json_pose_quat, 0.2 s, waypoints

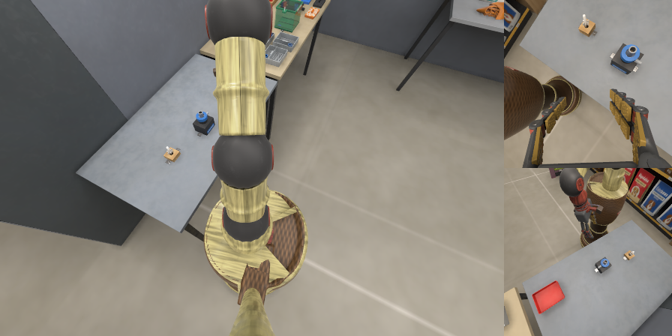R 233 -487 245, 21 26 -94, 40 -90 -16, 90. Camera -13 122 936, 10 -45 -89, -97 -23 0
{"arm": {"position": [0.233, -0.487, 0.245], "rotation": [0.108, -0.967, -0.191, -0.132], "gripper": 0.090}}

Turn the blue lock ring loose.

{"arm": {"position": [0.278, -0.509, 0.230], "rotation": [0.083, -0.966, -0.230, -0.089]}}
